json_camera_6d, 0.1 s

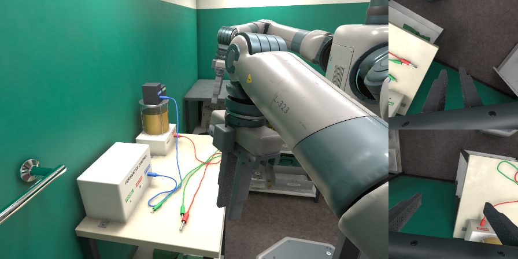R 101 -154 1074, -14 89 44, -20 41 -89, 128. L 63 141 428, -10 93 36, 44 36 -82, 25. Camera 490, -3 -91 -41
{"right": {"position": [0.101, -0.154, 1.074], "rotation": [0.970, 0.214, -0.115, -0.196, 0.410, -0.891], "gripper": 0.128}, "left": {"position": [0.063, 0.141, 0.428], "rotation": [0.894, -0.078, 0.440, 0.437, 0.362, -0.823], "gripper": 0.025}}

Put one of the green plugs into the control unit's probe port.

{"right": {"position": [0.101, -0.154, 1.074], "rotation": [0.970, 0.212, -0.117, -0.197, 0.409, -0.891], "gripper": 0.128}, "left": {"position": [0.025, 0.140, 0.479], "rotation": [0.843, -0.091, 0.531, 0.528, 0.335, -0.780], "gripper": 0.025}}
